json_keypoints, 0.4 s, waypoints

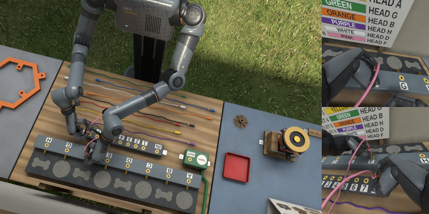R 619 -143 64, -2 70 -71, 98 -14 -16, 1, tips 17 34 107, 25 57 110, 6 45 63, -14 43 56. L 726 -112 84, 11 -68 -73, -94 -32 16, 2, tips 17 -33 108, 25 -57 109, 6 -45 63, -14 -43 56. Base. Camera 877 175 1236, -38 0 -92, -22 97 9
{"right": {"points": [621.2, -227.3, 149.8, 608.7, -141.8, 65.9, 629.3, -144.8, 62.5], "thumb": [16.6, 33.6, 107.4], "index": [24.9, 57.4, 109.8], "middle": [5.6, 45.0, 63.3], "ring": [-13.6, 42.7, 56.1]}, "left": {"points": [713.0, -30.6, 171.1, 715.5, -115.0, 85.2, 735.7, -108.2, 81.8], "thumb": [17.1, -32.8, 107.6], "index": [24.8, -56.9, 109.2], "middle": [5.6, -45.0, 63.5], "ring": [-13.5, -42.6, 56.3]}, "base": [0.0, 0.0, 0.000]}

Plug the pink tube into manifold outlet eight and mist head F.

{"right": {"points": [620.9, -229.3, 145.9, 608.7, -143.1, 62.8, 628.2, -145.9, 59.4], "thumb": [18.9, 40.8, 104.3], "index": [23.9, 49.4, 104.8], "middle": [5.6, 45.1, 63.3], "ring": [-13.4, 42.2, 55.7]}, "left": {"points": [711.7, -33.1, 164.9, 714.9, -117.5, 79.0, 734.1, -111.0, 75.7], "thumb": [19.2, -39.3, 105.3], "index": [23.8, -48.9, 104.2], "middle": [5.6, -45.0, 63.6], "ring": [-13.4, -42.5, 55.7]}}
